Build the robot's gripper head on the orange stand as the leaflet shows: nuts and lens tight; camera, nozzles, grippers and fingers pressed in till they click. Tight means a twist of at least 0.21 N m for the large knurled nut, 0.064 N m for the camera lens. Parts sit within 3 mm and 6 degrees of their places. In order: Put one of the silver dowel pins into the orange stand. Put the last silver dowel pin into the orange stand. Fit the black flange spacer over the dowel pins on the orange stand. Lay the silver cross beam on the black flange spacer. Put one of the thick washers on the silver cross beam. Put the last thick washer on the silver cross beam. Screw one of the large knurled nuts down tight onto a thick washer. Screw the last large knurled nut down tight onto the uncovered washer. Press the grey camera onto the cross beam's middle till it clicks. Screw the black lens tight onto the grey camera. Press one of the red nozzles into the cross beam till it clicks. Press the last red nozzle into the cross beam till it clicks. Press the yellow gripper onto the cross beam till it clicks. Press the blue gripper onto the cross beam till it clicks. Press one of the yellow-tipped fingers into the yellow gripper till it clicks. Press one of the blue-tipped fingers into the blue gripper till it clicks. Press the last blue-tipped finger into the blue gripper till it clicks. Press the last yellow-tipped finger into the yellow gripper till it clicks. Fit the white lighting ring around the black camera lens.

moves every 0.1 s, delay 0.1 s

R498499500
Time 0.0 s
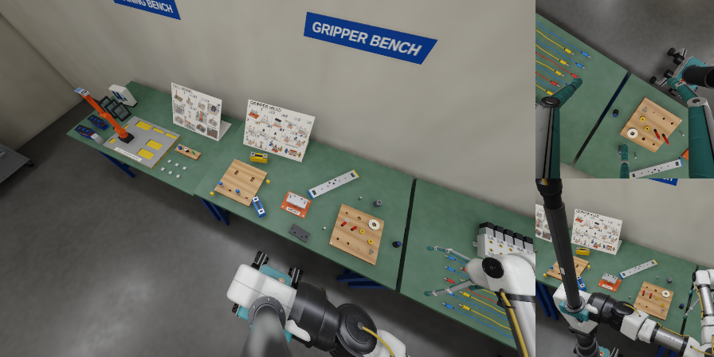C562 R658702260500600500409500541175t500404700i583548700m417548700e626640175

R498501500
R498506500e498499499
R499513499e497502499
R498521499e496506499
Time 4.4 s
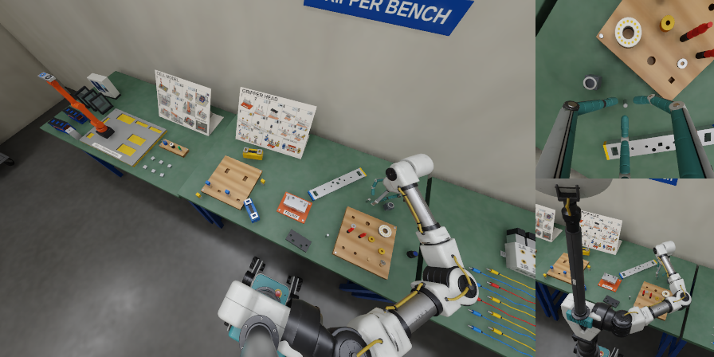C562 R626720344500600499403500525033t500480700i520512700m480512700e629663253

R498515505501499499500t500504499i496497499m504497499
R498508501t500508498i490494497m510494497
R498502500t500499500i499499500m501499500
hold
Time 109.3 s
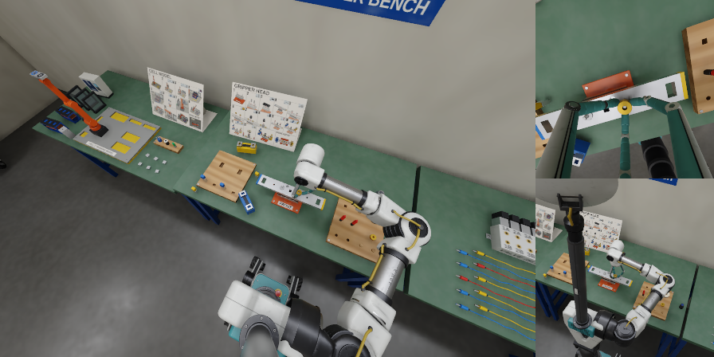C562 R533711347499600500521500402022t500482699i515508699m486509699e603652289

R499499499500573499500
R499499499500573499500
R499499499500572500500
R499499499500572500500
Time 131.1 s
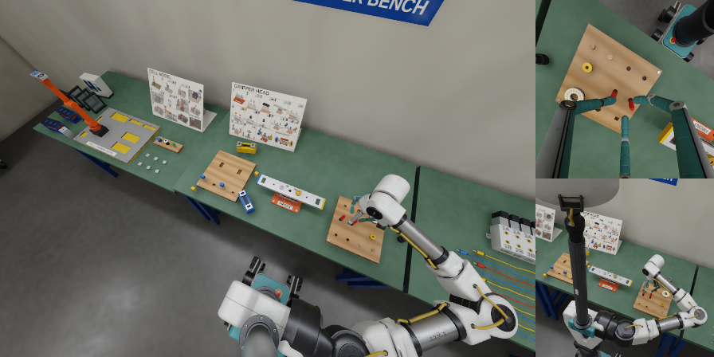C562 R593708315500600501405499532038t500474699i522512699m478513699e635653235

R544518474500454499500
R538520478500459499500
R532522482500464499500
R524522486500469499500
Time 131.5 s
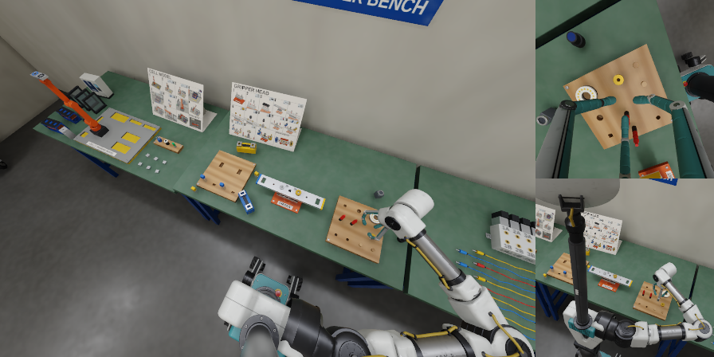C562 R609715306499600501403499475038t500474699i522512699m478513699e637655219

R517522489500474500500
R510519493500480499500
R505517496500486499500
R501510498
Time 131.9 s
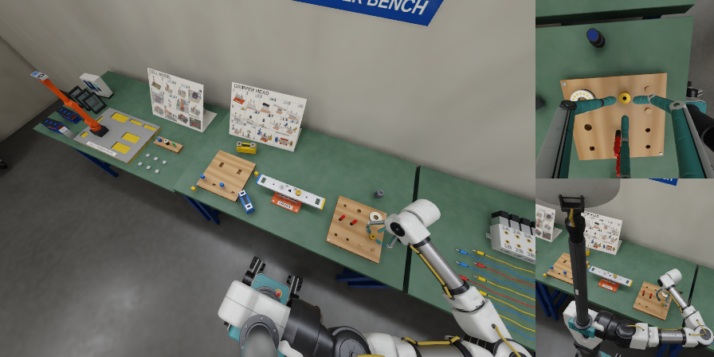C562 R617723302499600500417499444038t500474699i522512699m478513699e637657212

R499504499500497500500
hold
hold
hold
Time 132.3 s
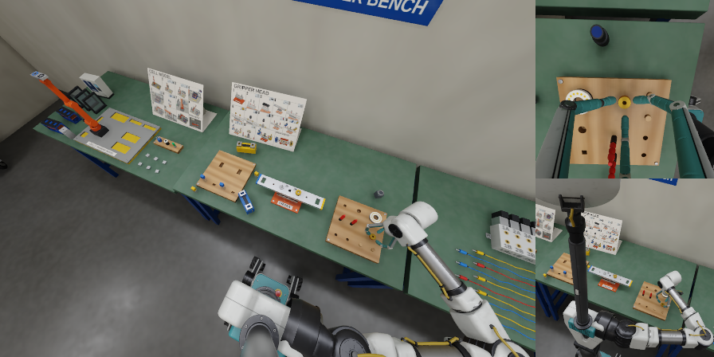C562 R618726301499600500421500439038t500474699i522512699m478513699e637658212

R499504500500491500500e500498499
R499509500500482500500
R499511500500483500500
R499511499
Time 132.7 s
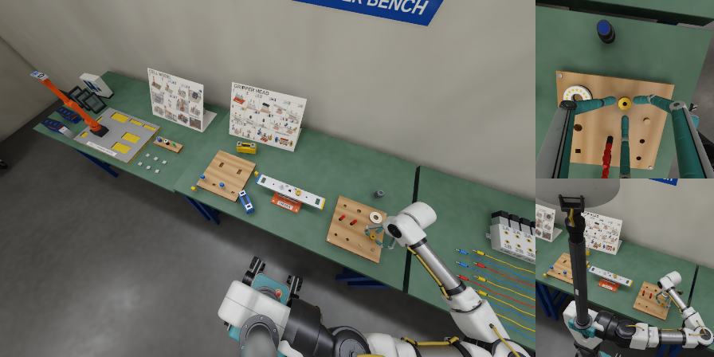C562 R618728301499600500430499429038t500474699i522512699m478513699e637658212

R499509499
R499507499t500503500i498499500m502498500
Rt500505500i496498500m504497500
R498501500t500505500
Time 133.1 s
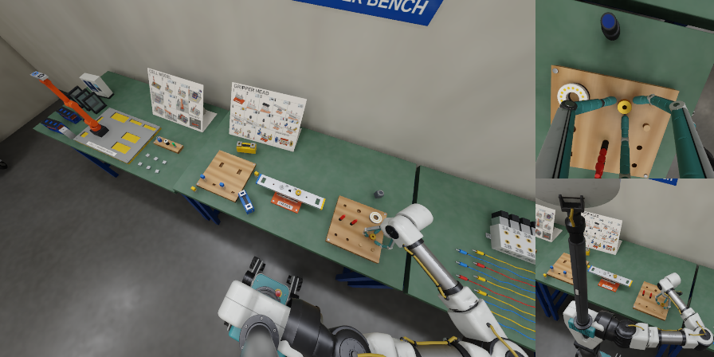C562 R618732301499600500433499426035t500476699i521512699m479512699e637659212

Rt500505500i496498500m504498500
Rt500505500i496498500m504498500
Rt500505500m504498500
Rt500502499i498499499m502498499
Rt500505498i493496498m507495498
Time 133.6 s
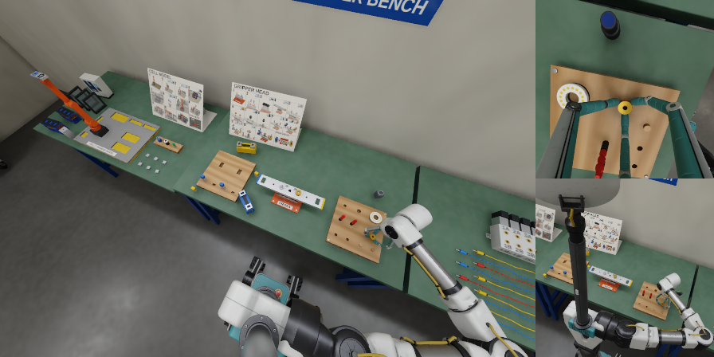C562 R618732302499600500433500426025t500482700i517510700m484510700e637659212

Rt500510496i488493495m512492495
Rt500511496i486492495m514492495
hold
Rt500510497
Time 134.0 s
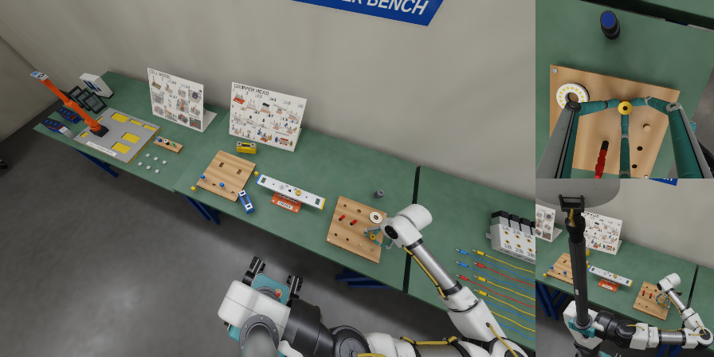C562 R617732301499600500433499426023t500483699i516510699m484509699e637659212

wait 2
R499490500
R498482500500498499500
R493472502500494499500
R487468505500490500500
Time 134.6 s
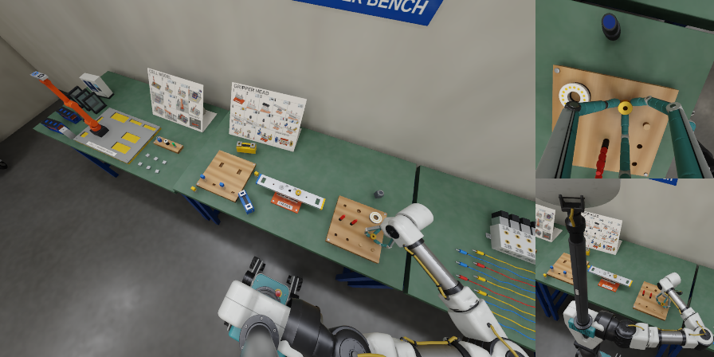C562 R617730302499600500433500426023t500483699i516510699m484510699e637658212

R478466511500486500500
R469466516500483500500
R458467521500480500500e499492536
R450469526500478500500e497492544
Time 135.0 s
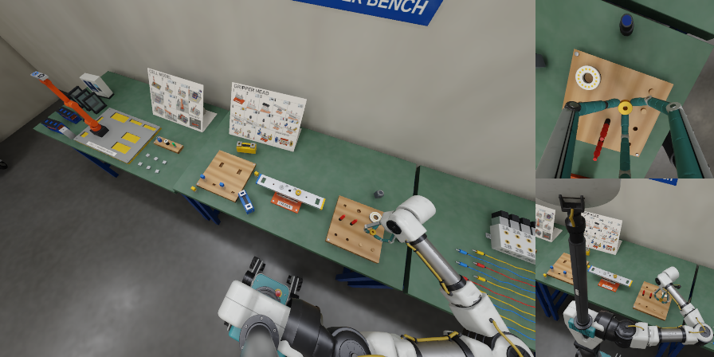C562 R613720304500600500443500418023t500483699i516510699m484510699e637656218

R441473530499475500500e494492553
R435476533499474500500e489494561
R432480534500473500500e484494564
R431483535500473500500e480495564
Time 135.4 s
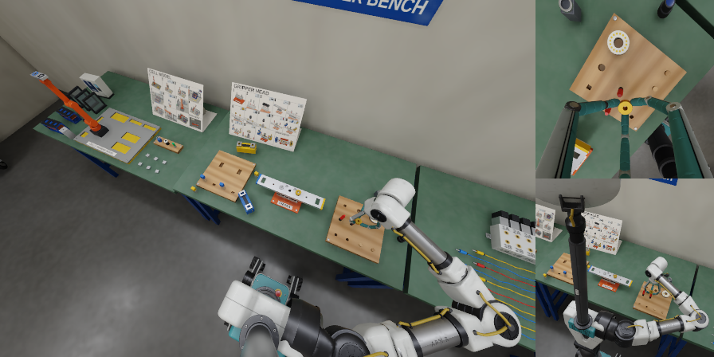C562 R595710314500600500469500405023t500483699i516510699m484510699e635653237

R431487535500473500500e475494564
R431489535500473501500e472484559
R433491534500474501500e469482555
R436492532501475501500t500509498i487491496m514492495e466485551
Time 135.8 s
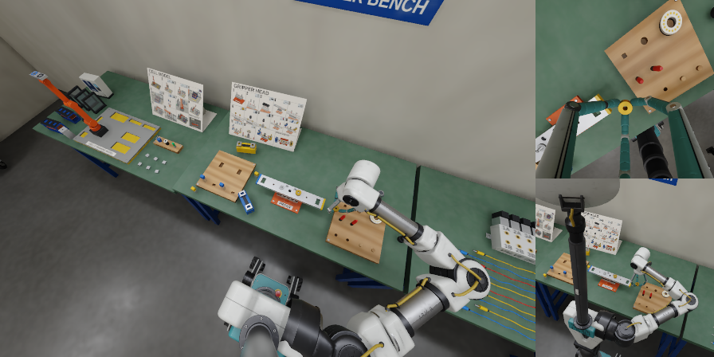C562 R567704327500600499506499400023t500483699i516510699m484510699e626650260

R439495530501477500500
R443496529501478500500
R447497527501479500500
R451497525501481501500
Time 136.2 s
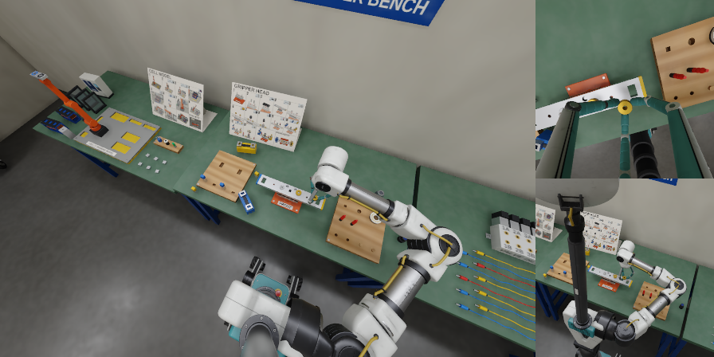C562 R546702339500600499535499406023t500483699i516509699m485509699e613646279

R454498523501482501500
R457499521501484501500
R461500519500485500500e468498524
R465501517500487500500e470498521
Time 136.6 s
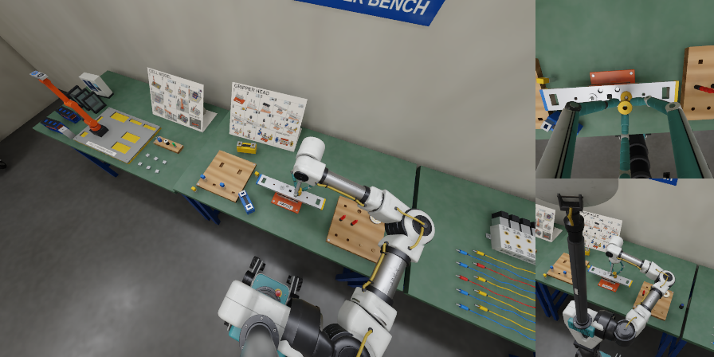C562 R530702347500600499556500417023t500483699i516509699m485509699e600646291

R469501515501488500500e474499517
R472502513501489500500e477502514
R477504511501492500500e481503511
R482507508501494500500
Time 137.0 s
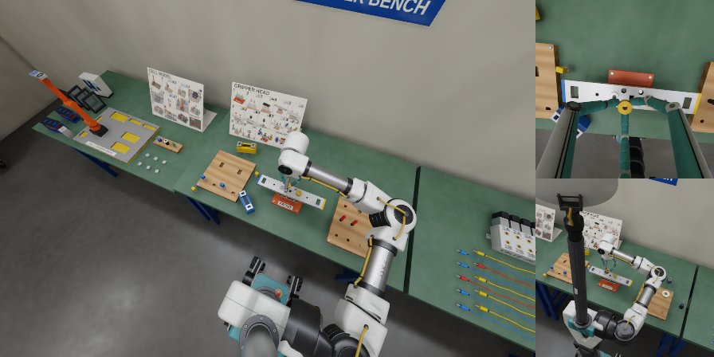C562 R519703353500600499568499427023t500483699i516509699m485509699e590645298

R489510505
R495510502
R498507500
hold
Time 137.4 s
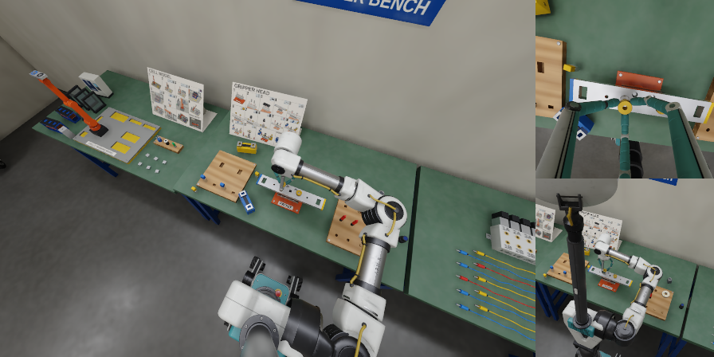C562 R514706355500600500572500431023t500483699i516509699m485509699e586647300

hold
R499499499
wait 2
R499500500
R498501500i486493494
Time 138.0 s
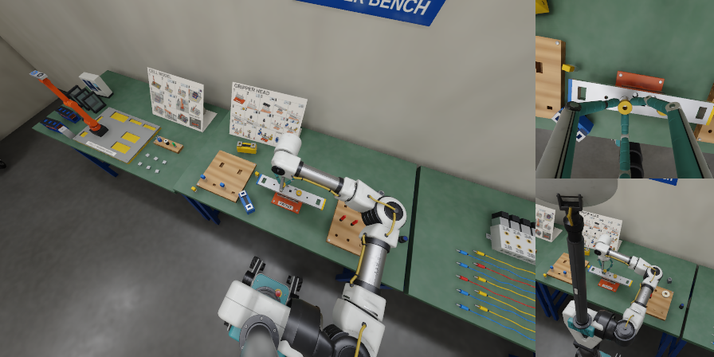C562 R514707355500600500572500431023t500483699i516509699m485509699e586647300

R498502500
R498502500
R499502499
R499502499
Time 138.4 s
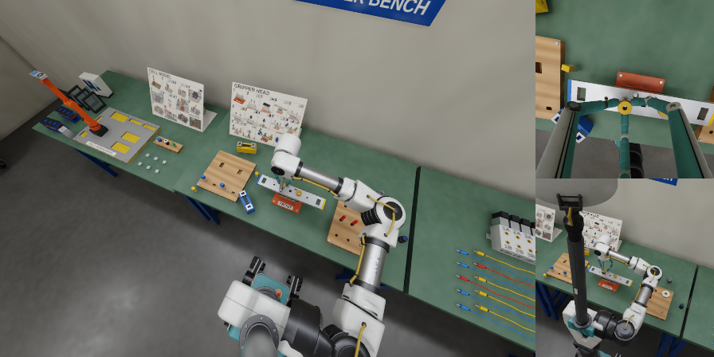C562 R514708356500600500572500431023t500483699i516509699m484509699e586648300

R499502499
R499502500i487492495
R499503500
R499503500
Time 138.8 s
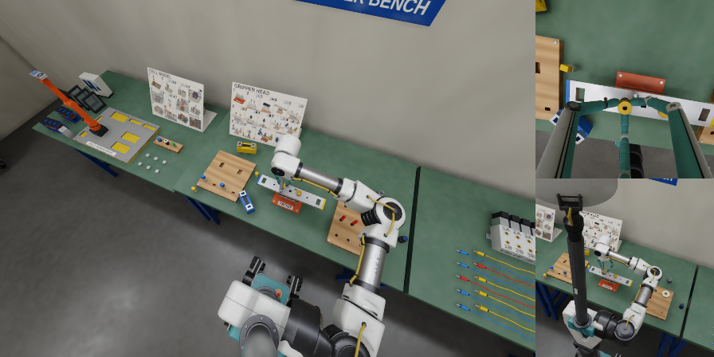C562 R514709356500600500572500431023t500483699i516509699m485509699e586649300

R498503499
R498502499
hold
R499501499
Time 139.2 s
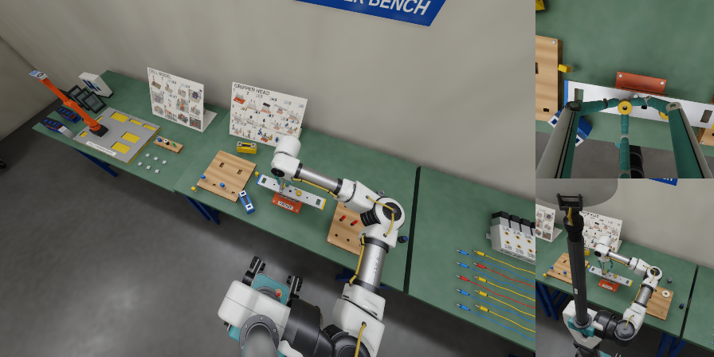C562 R514710356500600500572500430023t500482699i516509699m485509699e586649300

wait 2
R498500499500525500500t500512496i484491494m516491493
R498499499499550500500t500517494i478487491m523487490e500498500
R499499500499567500500t500518494i477487491m523486490
R499499500500571500500i476488490
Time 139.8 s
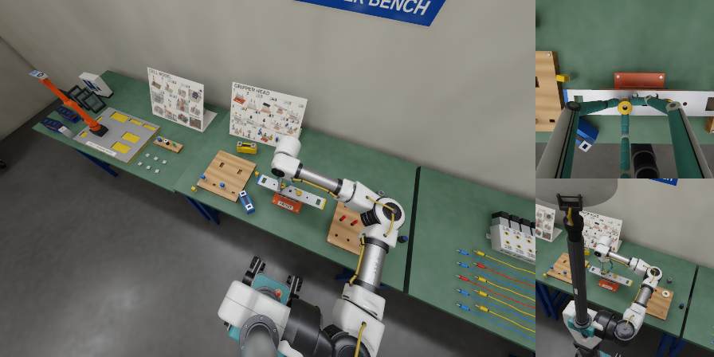C562 R514711356500600500552500414023t500483699i517508699m486509699e586649300

R499499499500572500500e502497499
R499499499500573500500
R499499499500573500500
R499499499500572500500
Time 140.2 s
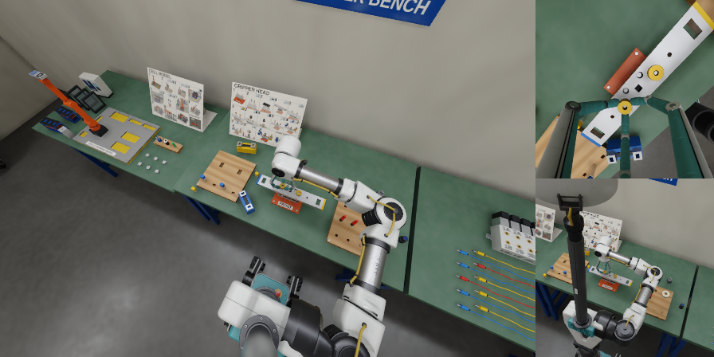C562 R514710355499600500466500406022t500483699i516508698m486509699e587648299

R499499499500572500500e500497500
R499499499499572500500m522485490
R499499499499573500500
R499499499500573500500e500496500
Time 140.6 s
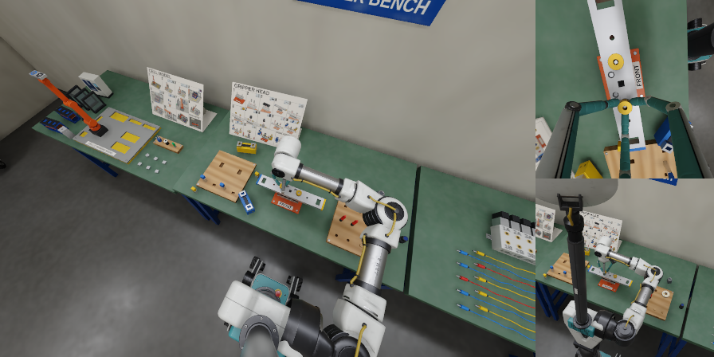C562 R514710355500600500406500467022t500483699i516508698m485509699e587647299

R499499499500573500500
R499499499500572500500
R499499499500572500500e499495500
R498499499500572500500
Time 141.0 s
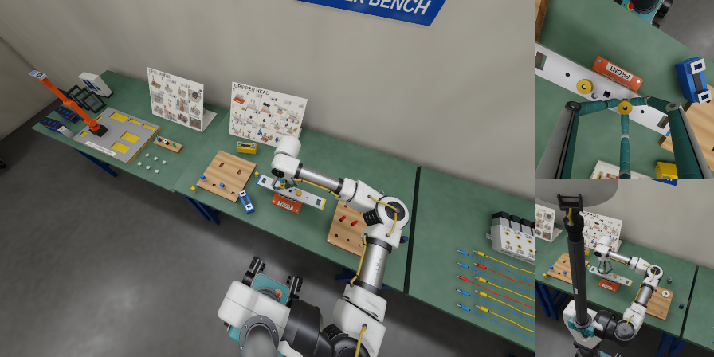C562 R514710355500600500416500554022t500483699i516508698m485509699e587646299

R498499499500573500500
R498499499500573500500
R498499499500573500500e501495499
R498499499500572500500
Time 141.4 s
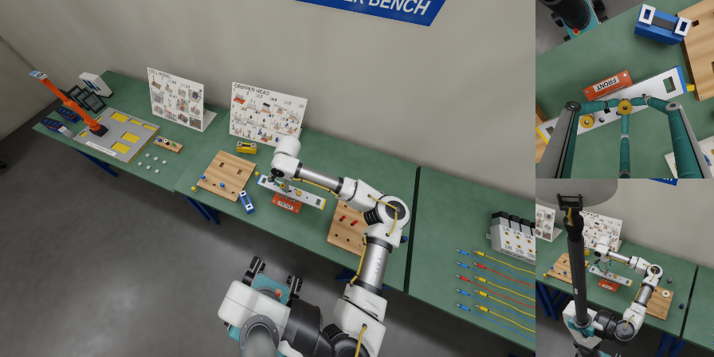C562 R514711355500600500489500599022t500483699i516508698m485509699e586644299

R498499499500572500500
R498499499500572500500e502495498
R498499499500573500500
R498499499500571500500
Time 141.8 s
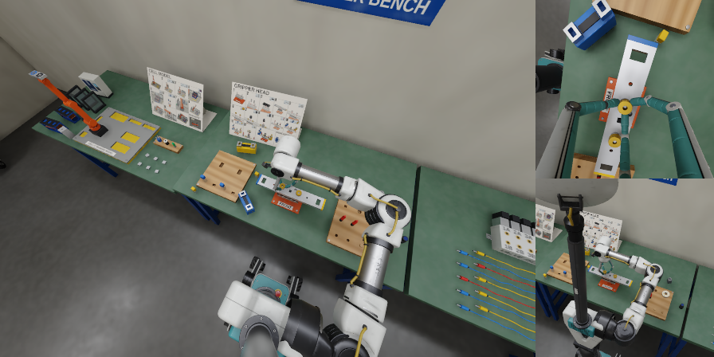C562 R514710355500600499571500571022t500483699i516509698m485509699e586642299

R498499499500561500500
R499499499500548500500e501496499
R499499499500529500500i475488490m521484490
hold
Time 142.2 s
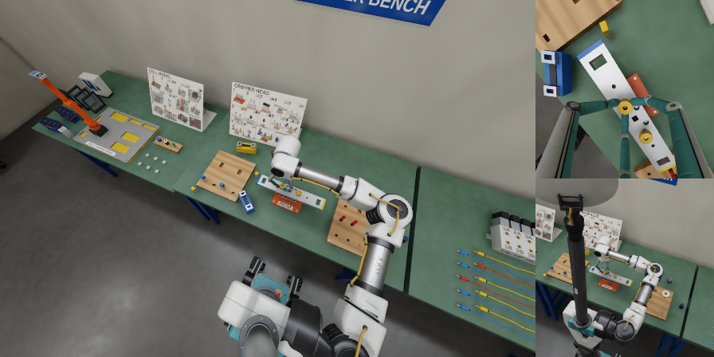C562 R514711355500600499600500501022t500483699i516508698m486509699e586640299

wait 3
Rt500509497i488494496m511492496
Rt500501500i500500501m500500501
Rt500499500i501500500m499500500
Rt500499500i501501500m499501500
Rt500498499i501501499m498501499
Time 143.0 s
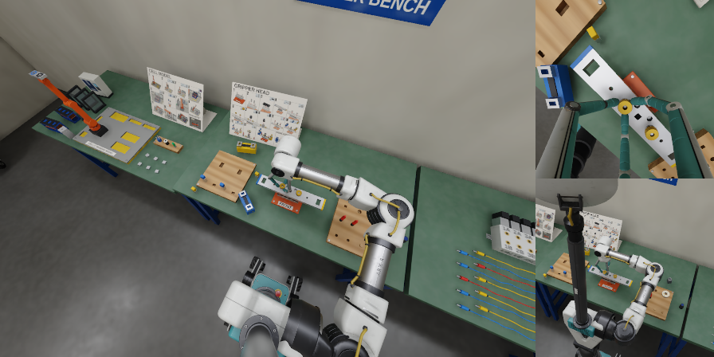C562 R514710355500600499599500490025t500482699i517509699m484509699e587640299

Rt500498500
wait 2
R498499500500487499500
R498499500501464499500
R498499500501443500500t500499500m499500500e501505500
